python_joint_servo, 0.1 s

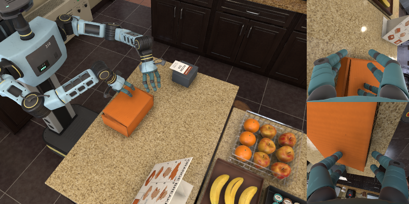R joints 89 13 -76 75 -95 77 63, 564 58 980, 21 39 -90, -98 8 -20, 65, tips 19 -43 131, 19 39 131, -19 39 131, -19 -39 131. L joints 81 23 -55 58 -105 73 -49, 703 109 1019, 47 -44 -77, 7 -85 52, 47, tips 19 32 131, 19 -31 131, -19 -52 131, -19 32 131. Torso joints 624. Base. Camera 1050 -543 1883, -28 53 -80, 89 46 -1
right.servo_j([1.550, 0.231, -1.325, 1.302, -1.654, 1.338, 1.098])
right.gripper.move(0.065)
right.move_thumb(0.019, -0.043, 0.131)
right.move_index(0.019, 0.039, 0.131)
right.move_middle(-0.019, 0.039, 0.131)
right.move_ring(-0.019, -0.039, 0.131)
left.servo_j([1.422, 0.393, -0.960, 1.016, -1.836, 1.275, -0.856])
left.gripper.move(0.047)
left.move_thumb(0.019, 0.032, 0.131)
left.move_index(0.019, -0.031, 0.131)
left.move_middle(-0.019, -0.052, 0.131)
left.move_ring(-0.019, 0.032, 0.131)
torso.move(0.624)
base.move(0.000, 0.000, 0.000)

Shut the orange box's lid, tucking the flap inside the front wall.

right.servo_j([1.531, 0.191, -1.308, 1.198, -1.581, 1.381, 1.050])
right.gripper.move(0.063)
right.move_thumb(0.019, -0.039, 0.131)
right.move_middle(-0.019, 0.040, 0.131)
right.move_ring(-0.019, -0.040, 0.131)
left.servo_j([1.293, 0.646, -0.888, 1.327, -1.961, 1.166, -0.455])
left.move_middle(-0.019, -0.033, 0.131)
